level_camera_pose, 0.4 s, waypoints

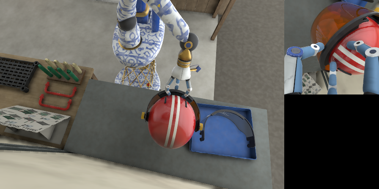R 140 750 311, -10 87 -49, -17 -50 -85, 60, tips 0 -27 146, 35 27 147, -35 25 147. Base. Camera 1012, -4 93 37, 100 4 0
R535688328490587451483450415060t500500500i500500500m500500500 B500500500

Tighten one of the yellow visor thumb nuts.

R537670336490587452483451415056t500495501i499493500m504493500
